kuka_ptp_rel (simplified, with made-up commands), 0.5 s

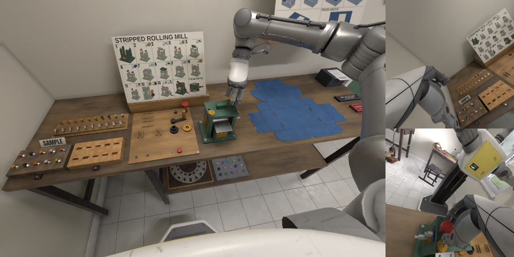R joints 80 61 -71 92 130 -99 -105, 571 -254 199, 1 2 -100, -91 41 0, 29, tips 15 27 134, 26 73 135, 7 71 136, -11 44 71. L joints -1 89 47 122 95 -98 32, 435 517 445, 0 0 -100, -100 0 0, 104, tips 9 10 133, 25 -112 135, 6 -113 135, -11 -113 131. Torso joints 717. Base. Head -9 51. Camera 130 -10 601, 61 -10 -78, -16 -99 0

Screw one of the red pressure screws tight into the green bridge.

R: PTP_REL {A1 -1.42, A2 10.95, A3 -1.37, A4 7.97, A5 3.27, A6 25.37, A7 30.63}
R: GRIP(10.9)
R: SET_thumb({thumb_x 2.3, thumb_y 20.4, thumb_z -6.4})
R: SET_index({index_x -1.6, index_y -10.1, index_z -2.6})
R: SET_middle({middle_x 0.0, middle_y -8.7, middle_z -3.5})
R: SET_ring({ring_x 0.0, ring_y 0.0, ring_z -5.9})
L: PTP_REL {A1 0.12, A2 0.17, A3 0.20, A4 -0.22, A5 0.23, A6 -0.19, A7 -0.04}
SET_torso({t1 -2.3})
SET_base({forward 0.0, left -0.1, turn_left -0.02})
